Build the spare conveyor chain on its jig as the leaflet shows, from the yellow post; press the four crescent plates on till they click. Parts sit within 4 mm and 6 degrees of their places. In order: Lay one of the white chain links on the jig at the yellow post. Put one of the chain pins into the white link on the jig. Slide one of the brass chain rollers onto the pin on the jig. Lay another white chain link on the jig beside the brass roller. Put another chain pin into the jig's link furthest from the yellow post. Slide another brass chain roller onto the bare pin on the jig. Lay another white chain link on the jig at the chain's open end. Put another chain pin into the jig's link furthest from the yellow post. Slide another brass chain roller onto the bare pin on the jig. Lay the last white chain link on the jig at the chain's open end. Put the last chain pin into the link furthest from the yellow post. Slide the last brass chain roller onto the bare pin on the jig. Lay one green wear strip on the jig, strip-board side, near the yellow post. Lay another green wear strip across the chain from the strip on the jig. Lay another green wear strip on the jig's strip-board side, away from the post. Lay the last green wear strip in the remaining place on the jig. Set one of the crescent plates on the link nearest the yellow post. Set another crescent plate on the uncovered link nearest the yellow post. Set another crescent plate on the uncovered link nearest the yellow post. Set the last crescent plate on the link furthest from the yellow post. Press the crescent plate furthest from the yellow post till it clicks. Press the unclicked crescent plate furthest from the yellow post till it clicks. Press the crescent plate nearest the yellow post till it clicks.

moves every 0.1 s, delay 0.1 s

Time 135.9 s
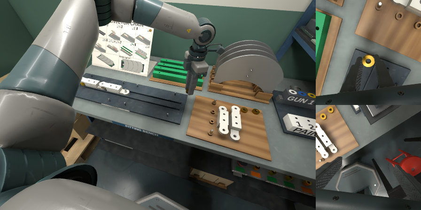C548 R603552282512599502552496415128e652507222 L534608372500600500520500402029e452517361 E526548

L426499510
L427499510e435504492
L427499509e435504488
L427498509e436506485
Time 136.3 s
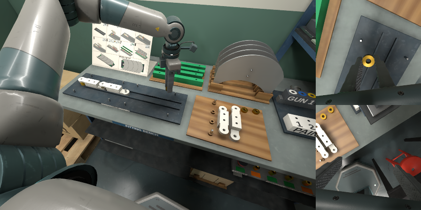C548 R603552282512599502552496415128e652507222 L509608375500600500520500402029e429518360 E526548

L427498510e436510482
L427499510e438512479
L427499510e440513476
L428499509e443515474
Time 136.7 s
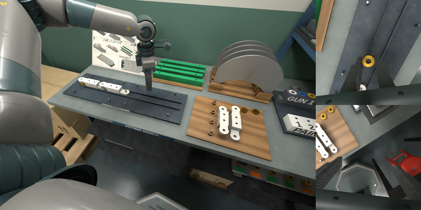C548 R603552282512599502552496415128e652507222 L485608379500600500520500402029e406520354 E526548

L433500508e448519475
L442503507e455526478
L459509505
L477513503
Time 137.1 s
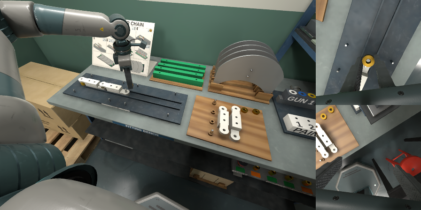C548 R603552282512599502552496415128e652507222 L462608382500600500520500402029e387527345 E526548

L491510501
L498505500
hold
hold
